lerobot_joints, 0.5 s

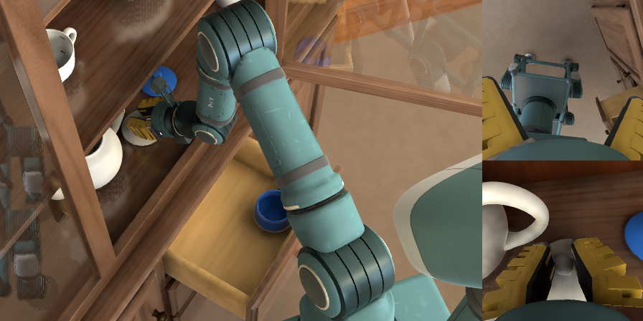R joints 77 38 -6 115 142 52 5, 243 -700 749, 59 -61 -53, -72 -70 0, 16. L joints -34 37 -1 106 -21 50 49, 461 -61 932, 0 0 -100, 0 -100 0, 87. Torso joints 19. Camera 365 183 2094, -18 -47 -87, -94 33 1
{"right_j1.pos": 76.7, "right_j2.pos": 37.5, "right_j3.pos": -5.5, "right_j4.pos": 115.3, "right_j5.pos": 142.1, "right_j6.pos": 52.1, "right_j7.pos": 5.5, "right_grip.pos": 19, "left_j1.pos": -34.3, "left_j2.pos": 36.9, "left_j3.pos": -1.1, "left_j4.pos": 106.1, "left_j5.pos": -21.0, "left_j6.pos": 50.3, "left_j7.pos": 48.7, "left_grip.pos": 100, "t1.pos": 19.3}

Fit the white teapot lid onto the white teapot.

{"right_j1.pos": 77.6, "right_j2.pos": 27.2, "right_j3.pos": -6.4, "right_j4.pos": 123.1, "right_j5.pos": 136.8, "right_j6.pos": 50.8, "right_j7.pos": 8.4, "right_grip.pos": 8, "left_j1.pos": -34.3, "left_j2.pos": 36.8, "left_j3.pos": -1.1, "left_j4.pos": 106.2, "left_j5.pos": -21.0, "left_j6.pos": 50.3, "left_j7.pos": 48.7, "left_grip.pos": 100, "t1.pos": 19.3}
